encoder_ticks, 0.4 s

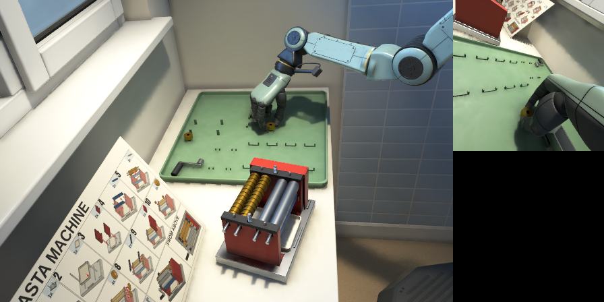R joints -13 30 64 35 -82 -72, 637 257 27, 1 1 -100, 10 99 1, 9, tips 19 37 149, 21 77 150, 8 53 86, -14 48 77. Torso joints 689. Base. Camera -211 913 720, 70 -40 -59, -56 -82 -11
1898,2385,2781,2450,1120,1223,9,19,37,149,21,77,150,8,53,86,-14,48,77,689,0,0,2048

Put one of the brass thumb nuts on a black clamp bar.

1898,2384,2815,2447,1094,1242,0,20,51,145,23,64,146,8,53,80,-14,49,71,689,0,0,2048
